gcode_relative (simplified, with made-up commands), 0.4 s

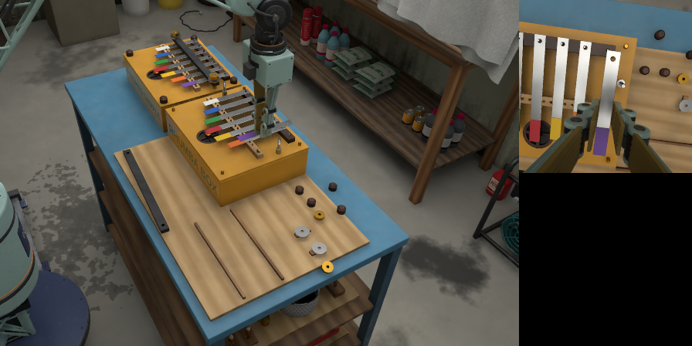R 810 -276 213, -2 -1 -100, 0 -100 1, 20. Base. Camera 206 -1215 1072, 39 62 -68, 86 -51 3

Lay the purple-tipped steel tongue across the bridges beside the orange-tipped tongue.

G91 G1 X11.3 Y6.7 Z-33.9 A0.0 B0.0 C0.0 S11.1
